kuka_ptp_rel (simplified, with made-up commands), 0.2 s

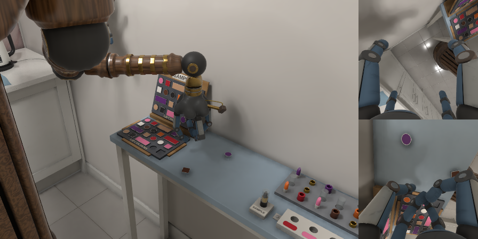R joints -57 66 103 126 118 94 -25, 510 -298 66, 0 0 -100, -70 71 0, 25, tips 0 -22 179, 34 0 132, 0 22 179, 17 0 149. L joints 54 100 -87 110 -80 90 -34, 642 258 329, 0 0 -100, 0 -100 0, 195, tips 0 110 179, 110 0 179, 0 -110 179, -110 0 179. Torso joints 416. Base. Camera -353 -693 709, 76 39 -52, 46 -89 0

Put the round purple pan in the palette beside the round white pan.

R: PTP_REL {A1 7.07, A2 0.10, A3 -1.47, A4 -2.80, A5 -0.76, A6 -0.31, A7 3.20}
R: GRIP(24.6)
